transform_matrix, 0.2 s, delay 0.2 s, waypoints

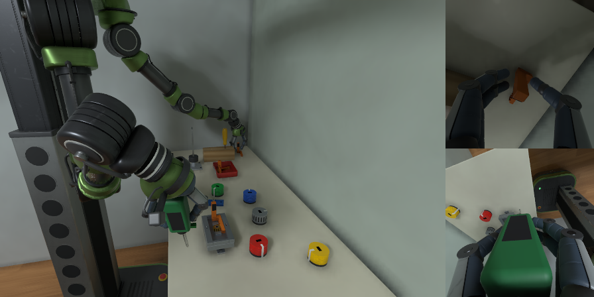R 324 -435 256, 8 37 -93, -100 9 -5, 35, tips 0 -27 145, 12 26 146, -12 26 146. L 642 567 37, 0 0 -100, 94 35 0, 34, tips 0 26 145, 12 -25 147, -12 -25 146. Base. Camera 365 -823 538, 12 93 -34, 99 -12 0
right matrix: -0.061 -0.995 0.076 0.324 -0.925 0.085 0.371 -0.435 -0.375 -0.047 -0.926 0.256; gripper: 0.035; thumb: 0.000 -0.027 0.145; index: 0.012 0.026 0.146; middle: -0.012 0.026 0.146
left matrix: -0.350 0.937 -0.002 0.642 0.937 0.350 0.003 0.567 0.003 -0.001 -1.000 0.037; gripper: 0.034; thumb: 0.000 0.026 0.145; index: 0.012 -0.025 0.147; middle: -0.012 -0.025 0.146
base: 0.000 0.000 0.000

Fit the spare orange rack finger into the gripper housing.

right matrix: -0.061 -0.995 0.076 0.324 -0.925 0.085 0.371 -0.435 -0.375 -0.047 -0.926 0.258; gripper: 0.021; thumb: 0.000 0.002 0.133; index: 0.012 0.001 0.137; middle: -0.012 0.002 0.138
left matrix: -0.344 0.939 0.002 0.642 0.939 0.344 -0.002 0.568 -0.002 0.002 -1.000 0.036; gripper: 0.022; thumb: 0.000 0.019 0.145; index: 0.012 -0.018 0.147; middle: -0.012 -0.019 0.146
